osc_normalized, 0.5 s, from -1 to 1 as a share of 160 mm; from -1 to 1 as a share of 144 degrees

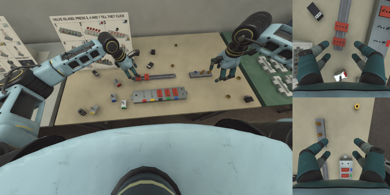R 385 -398 165, 0 -23 -97, -100 0 0, 60, tips 19 -38 131, 19 38 131, -19 38 131, -19 -38 131. L 491 31 91, 5 -36 -93, -99 -16 1, 58, tips 19 38 131, 19 -37 131, -19 -37 131, -19 37 131. Base. Camera 111 -7 571, 39 -4 -92, -9 -100 0

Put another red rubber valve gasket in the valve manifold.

[0.007, -0.048, -0.019, 0.002, -0.002, 0.000, -0.08, 0.000, 0.000, 0.000, 0.000, 0.000, 0.000, 0.000, 0.000, 0.000, 0.000, 0.000, 0.000, 0.028, -0.094, -0.145, -0.008, -0.002, -0.033, -0.08, 0.000, 0.000, 0.000, 0.000, 0.000, 0.000, 0.000, 0.000, 0.000, 0.000, 0.000, 0.000, 0.000, 0.000, 0.000]
